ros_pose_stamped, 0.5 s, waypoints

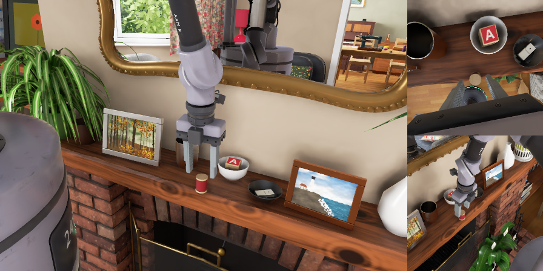R 454 267 65, 7 9 -99, 77 -64 0, 55. Camera 227 -386 455, 30 87 -39, 95 -32 4
pose: {position: {x: 0.4543, y: 0.2670, z: 0.0650}, orientation: {x: -0.903, y: -0.426, z: -0.052, w: 0.024}}
gripper: {position: 0.0551}

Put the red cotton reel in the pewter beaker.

pose: {position: {x: 0.4550, y: 0.2687, z: 0.0457}, orientation: {x: -0.901, y: -0.429, z: -0.050, w: 0.024}}
